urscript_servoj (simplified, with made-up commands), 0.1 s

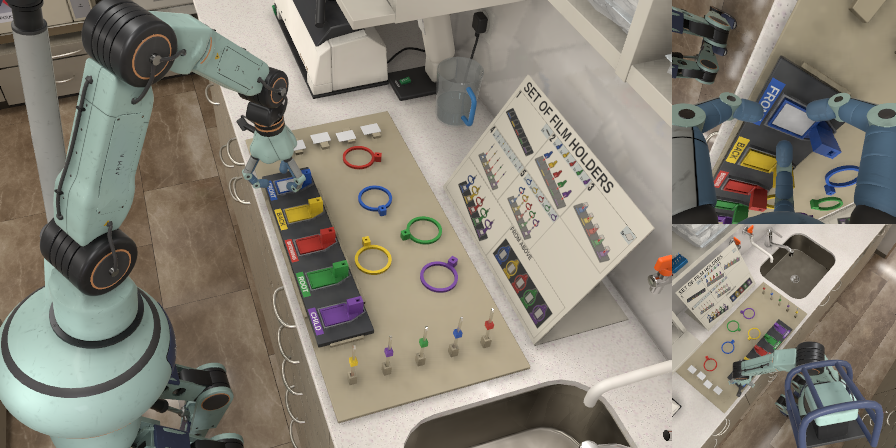R joints -32 11 119 -12 40 40, 337 206 37, 5 -2 -100, 100 1 5, 46, tips 0 -30 133, 27 16 133, -27 16 133. Torso joints 225. Base. Camera 145 -868 1086, 19 65 -74, 96 -29 -1
servoj([-0.5627, 0.1840, 2.0816, -0.2131, 0.7057, 0.7029])
rq_move(173)
set_thumb([0.000, -0.030, 0.133])
set_index([0.027, 0.016, 0.133])
set_middle([-0.027, 0.016, 0.133])
set_torso([0.225])
set_base([0.000, 0.000, 0.0000])

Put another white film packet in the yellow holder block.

servoj([-0.5931, 0.1842, 1.9887, -0.1856, 0.8089, 0.6995])
rq_move(172)
set_thumb([0.000, -0.029, 0.133])
set_index([0.027, 0.015, 0.133])
